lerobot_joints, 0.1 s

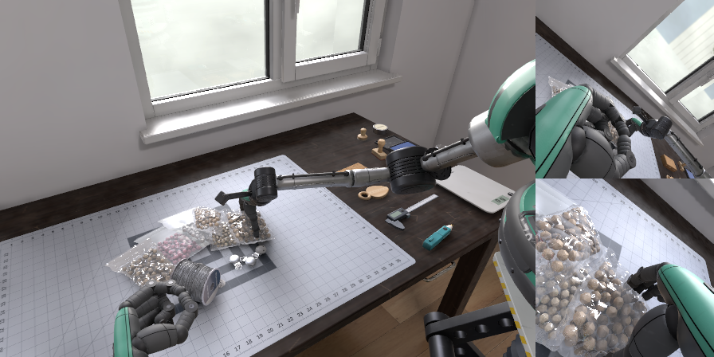R joints 38 27 -35 73 2 -83 78, 584 -318 31, -1 -1 -100, 57 -82 0, 88, tips 15 -5 124, 21 97 125, 4 99 125, -12 98 121, -28 100 105. L joints 36 31 -18 77 118 -70 9, 530 113 282, -41 -91 -9, -91 41 1, 0, tips 17 -40 105, 20 -52 107, 7 -44 68, -10 -41 60, -22 -40 55. Torso joints 287. Camera 340 384 679, 22 -80 -56, -97 -26 -1
{"right_j1.pos": 38.1, "right_j2.pos": 26.8, "right_j3.pos": -34.9, "right_j4.pos": 72.8, "right_j5.pos": 2.3, "right_j6.pos": -82.7, "right_j7.pos": 78.1, "right_grip.pos": 91, "right_thumb_x.pos": 14.6, "right_thumb_y.pos": -4.5, "right_thumb_z.pos": 123.8, "right_index_x.pos": 20.7, "right_index_y.pos": 96.8, "right_index_z.pos": 124.9, "right_middle_x.pos": 3.9, "right_middle_y.pos": 99.2, "right_middle_z.pos": 125.3, "right_ring_x.pos": -12.2, "right_ring_y.pos": 98.5, "right_ring_z.pos": 121.5, "right_little_x.pos": -28.1, "right_little_y.pos": 99.7, "right_little_z.pos": 104.7, "left_j1.pos": 35.5, "left_j2.pos": 31.0, "left_j3.pos": -18.3, "left_j4.pos": 76.6, "left_j5.pos": 117.8, "left_j6.pos": -70.0, "left_j7.pos": 9.3, "left_grip.pos": 0, "left_thumb_x.pos": 17.3, "left_thumb_y.pos": -40.0, "left_thumb_z.pos": 105.2, "left_index_x.pos": 19.7, "left_index_y.pos": -51.5, "left_index_z.pos": 107.3, "left_middle_x.pos": 6.5, "left_middle_y.pos": -43.6, "left_middle_z.pos": 67.6, "left_ring_x.pos": -9.9, "left_ring_y.pos": -41.1, "left_ring_z.pos": 60.3, "left_little_x.pos": -21.6, "left_little_y.pos": -40.4, "left_little_z.pos": 54.8, "t1.pos": 287.3}

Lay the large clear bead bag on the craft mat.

{"right_j1.pos": 38.1, "right_j2.pos": 26.8, "right_j3.pos": -35.0, "right_j4.pos": 72.6, "right_j5.pos": 2.2, "right_j6.pos": -82.6, "right_j7.pos": 78.1, "right_grip.pos": 79, "right_thumb_x.pos": 14.6, "right_thumb_y.pos": 2.3, "right_thumb_z.pos": 123.9, "right_index_x.pos": 20.7, "right_index_y.pos": 89.6, "right_index_z.pos": 124.9, "right_middle_x.pos": 3.9, "right_middle_y.pos": 94.3, "right_middle_z.pos": 125.3, "right_ring_x.pos": -12.2, "right_ring_y.pos": 93.5, "right_ring_z.pos": 121.5, "right_little_x.pos": -28.1, "right_little_y.pos": 99.4, "right_little_z.pos": 105.1, "left_j1.pos": 35.6, "left_j2.pos": 30.9, "left_j3.pos": -18.3, "left_j4.pos": 76.5, "left_j5.pos": 117.8, "left_j6.pos": -70.0, "left_j7.pos": 9.3, "left_grip.pos": 0, "left_thumb_x.pos": 17.7, "left_thumb_y.pos": -41.3, "left_thumb_z.pos": 104.6, "left_index_x.pos": 20.0, "left_index_y.pos": -49.9, "left_index_z.pos": 106.4, "left_middle_x.pos": 6.6, "left_middle_y.pos": -43.7, "left_middle_z.pos": 67.1, "left_ring_x.pos": -10.0, "left_ring_y.pos": -41.3, "left_ring_z.pos": 59.7, "left_little_x.pos": -21.3, "left_little_y.pos": -40.4, "left_little_z.pos": 54.9, "t1.pos": 287.2}
